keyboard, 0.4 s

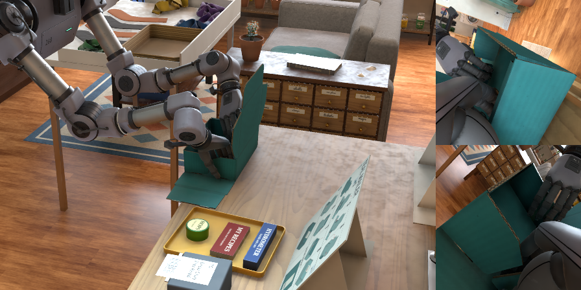R 23 924 1616, 34 94 -10, 30 0 95, 3, tips 14 35 124, 21 51 122, 5 55 125, -11 51 121, -29 53 109. L 93 904 1823, 52 83 -19, 40 -3 92, 67, tips 15 -7 124, 24 -91 125, 5 -87 125, -15 -89 122, -36 -86 110. Base. Camera 1781, 1 46 89, 100 -2 0

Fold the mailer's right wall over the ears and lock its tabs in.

R> z5 L> a4 s2 i3 q1 j5 z5 index 0 3 0 ring 0 1 0 little -1 -3 -1
